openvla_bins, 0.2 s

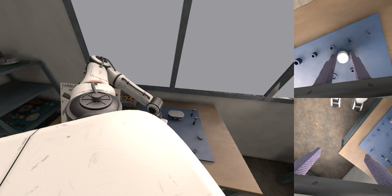R 347 100 136, 0 79 62, -34 -58 74, 128. L 37 238 601, 0 79 61, -92 -24 31, 42. Base. Head 70 38. Camera 585, 0 -79 -61

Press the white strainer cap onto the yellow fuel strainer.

128 128 128 128 128 128 255 129 128 128 128 128 128 5 128 128 128 128 128
